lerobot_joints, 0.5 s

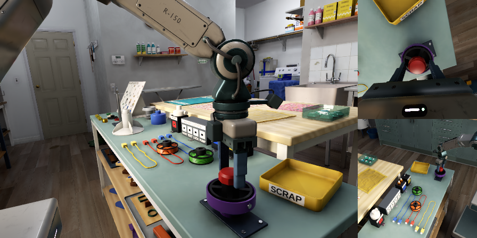R joints -43 33 -51 110 33 52 166, 525 37 95, 0 1 -100, -18 -98 -1, 61. Torso joints 431. Base. Camera 291 -290 300, 35 91 -21, 93 -37 -6
{"j1.pos": -43.5, "j2.pos": 32.8, "j3.pos": -50.9, "j4.pos": 110.4, "j5.pos": 33.0, "j6.pos": 52.2, "j7.pos": 166.2, "grip.pos": 56, "t1.pos": 431.1, "forward.pos": 0.0, "left.pos": 0.0, "turn_left.pos": 0.0}

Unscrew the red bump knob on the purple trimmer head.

{"j1.pos": -43.4, "j2.pos": 32.9, "j3.pos": -50.9, "j4.pos": 110.4, "j5.pos": 33.0, "j6.pos": 52.2, "j7.pos": 166.4, "grip.pos": 21, "t1.pos": 431.2, "forward.pos": 0.0, "left.pos": 0.0, "turn_left.pos": 0.0}
